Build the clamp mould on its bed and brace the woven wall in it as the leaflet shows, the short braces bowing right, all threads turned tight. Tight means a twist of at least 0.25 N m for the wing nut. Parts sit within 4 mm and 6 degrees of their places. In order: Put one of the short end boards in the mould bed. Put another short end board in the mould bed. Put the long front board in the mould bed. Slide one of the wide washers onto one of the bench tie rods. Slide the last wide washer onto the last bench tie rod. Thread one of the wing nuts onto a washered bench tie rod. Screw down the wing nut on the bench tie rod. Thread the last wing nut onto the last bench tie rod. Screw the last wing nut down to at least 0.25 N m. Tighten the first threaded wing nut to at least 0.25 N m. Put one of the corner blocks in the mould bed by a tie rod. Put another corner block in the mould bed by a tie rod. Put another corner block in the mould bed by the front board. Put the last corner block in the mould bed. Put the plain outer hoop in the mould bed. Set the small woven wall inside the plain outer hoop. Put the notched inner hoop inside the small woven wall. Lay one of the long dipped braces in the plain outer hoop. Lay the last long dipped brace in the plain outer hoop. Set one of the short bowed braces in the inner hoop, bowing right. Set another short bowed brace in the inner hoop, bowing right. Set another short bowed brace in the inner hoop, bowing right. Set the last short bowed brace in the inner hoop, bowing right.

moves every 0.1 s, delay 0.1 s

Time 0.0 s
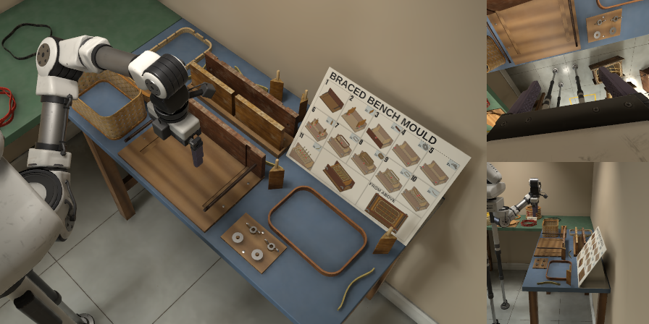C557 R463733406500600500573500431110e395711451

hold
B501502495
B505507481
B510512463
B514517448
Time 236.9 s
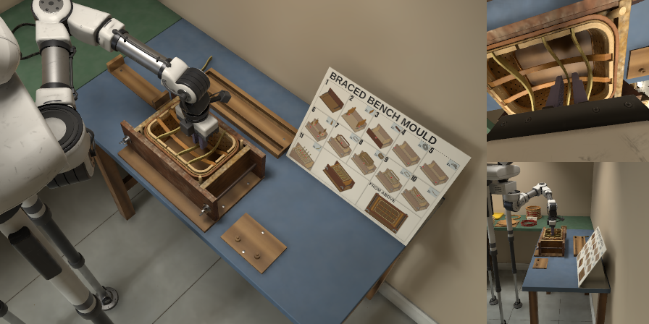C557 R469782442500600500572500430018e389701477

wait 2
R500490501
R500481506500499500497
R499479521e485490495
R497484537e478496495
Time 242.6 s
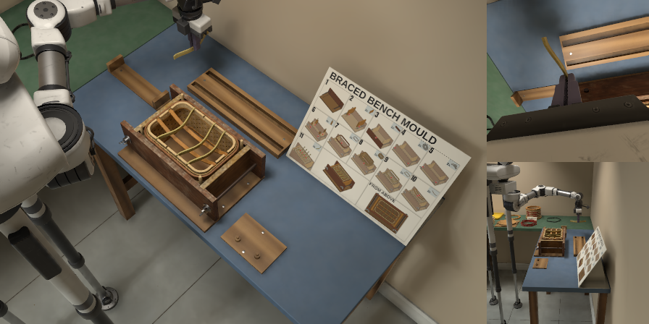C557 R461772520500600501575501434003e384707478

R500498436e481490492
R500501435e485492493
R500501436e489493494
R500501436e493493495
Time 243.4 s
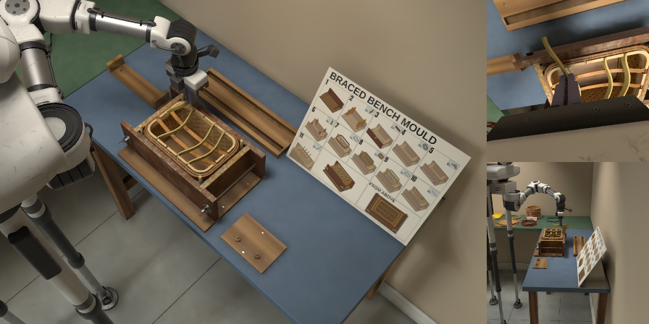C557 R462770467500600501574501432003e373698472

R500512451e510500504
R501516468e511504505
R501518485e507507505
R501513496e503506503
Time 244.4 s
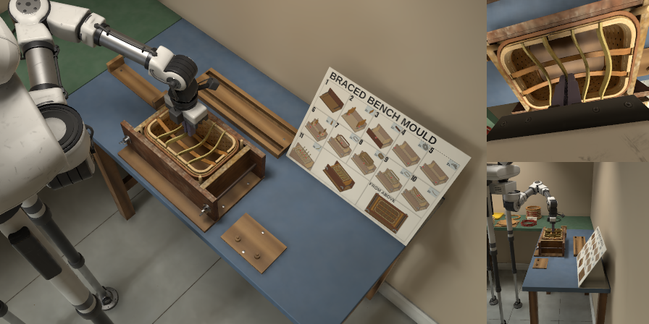C557 R462778449500600500574500432003e378699474

R499503500500501500500
R499503500
R499504500
R500505500
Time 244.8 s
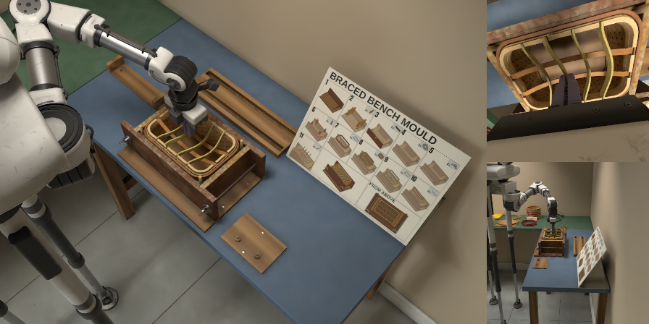C557 R462779449500600500573500432003e377699474

R500505500
R500505500
R500505500
R500504500
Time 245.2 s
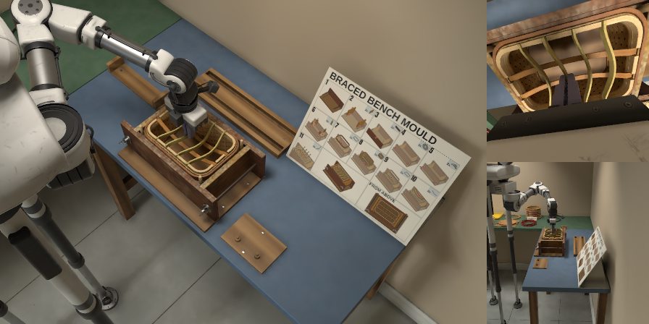C557 R462781449500600500573500432003e378701474

R500503500
hold
hold
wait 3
R500500500500500501515
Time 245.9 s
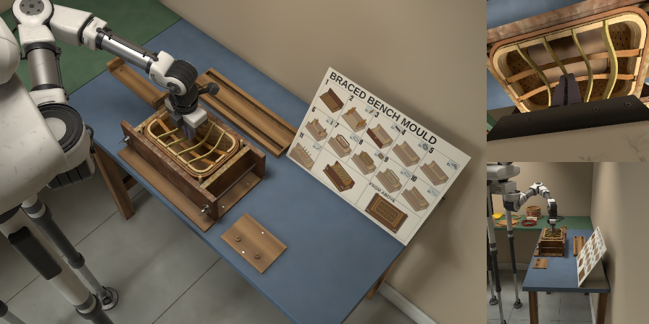C557 R462782449500600500573500432003e378701475

hold
hold
hold
hold
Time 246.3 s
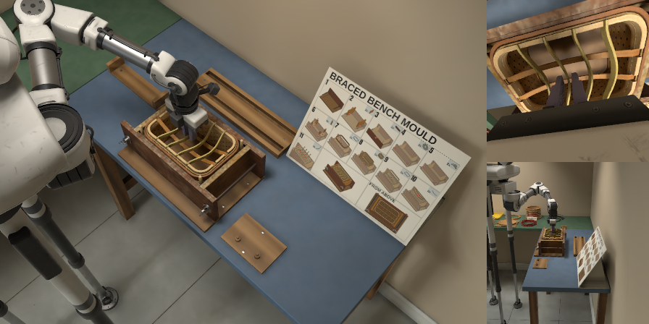C557 R462782449499600500573501432018e379701475

hold
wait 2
R500489500
R500478500500500500540
R499466499500500499540e492482492
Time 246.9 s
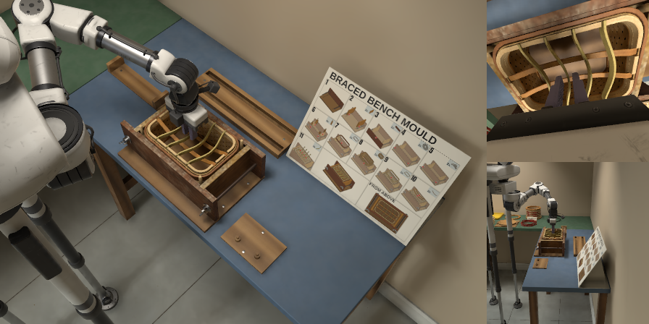C557 R462779449499600500573501432018e378700475

R497458498500500500540e490478490
R494451494500500500540e488489492
R492449492499500500540e486500495
R492457493499500500540
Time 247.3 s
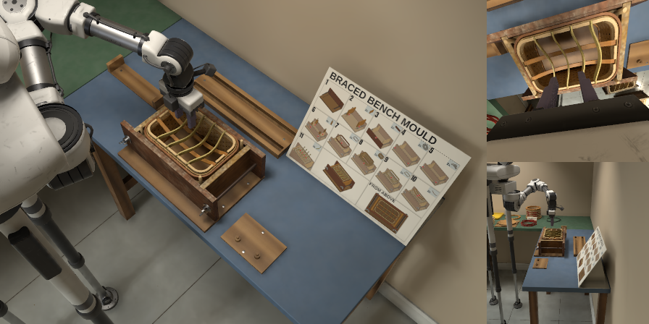C557 R460761448500600501573501432045e374694471

R494469495500500500540
R497484496500500501540
R499495498500500501537
hold
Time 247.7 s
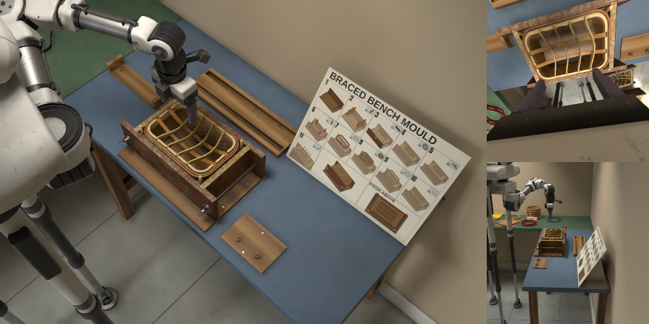C557 R458750446499600500573501432095e371692469

hold
hold
hold
hold
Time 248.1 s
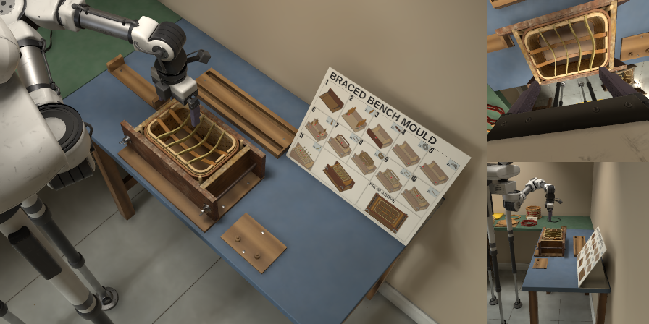C557 R458750446499600501573501432110e371692469

hold
hold
hold
hold
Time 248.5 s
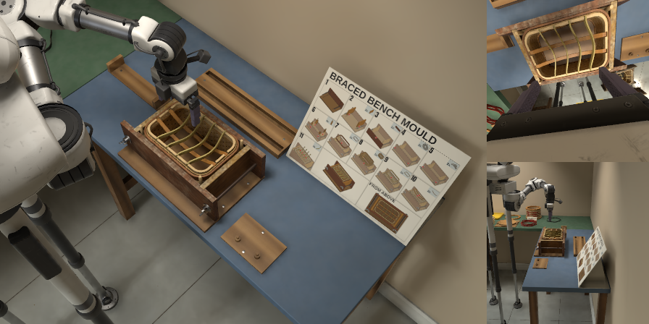C557 R458750446499600500573501432110e371692469

done
